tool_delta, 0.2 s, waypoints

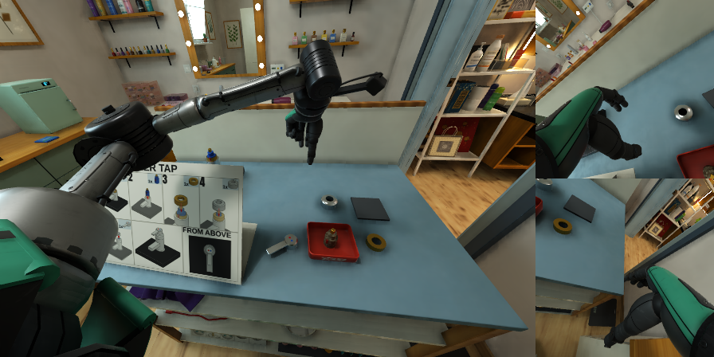R 417 367 48, 0 100 -1, 46 1 89, 96, tips 15 -12 123, 21 106 124, 4 106 125, -13 107 122, -28 104 102. L 92 237 419, 0 100 0, 0 0 -100, 71, tips 15 -4 125, 24 -90 125, 6 -90 125, -10 -40 66, -21 -39 59. Base. Head 27 32. Camera 489, -3 61 79, 100 5 0

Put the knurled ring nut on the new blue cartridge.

R500500500500500500500t500500500 L547529508500500496501t500500500i500500500m500500500r500500500l500500500 B500500500
